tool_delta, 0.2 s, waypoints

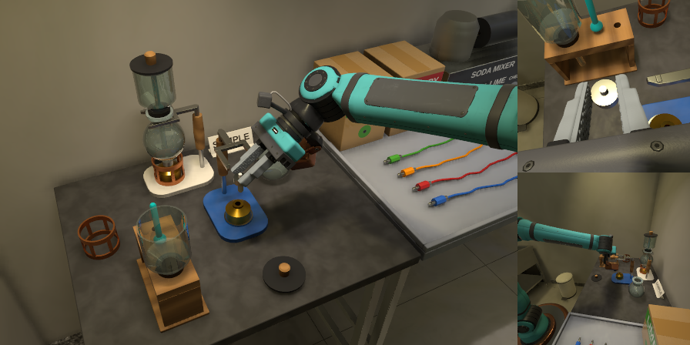R -30 590 670, -72 60 -34, -43 0 90, 25. Camera 811, 0 66 75, 100 0 0

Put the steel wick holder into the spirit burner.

R439504519483499512492
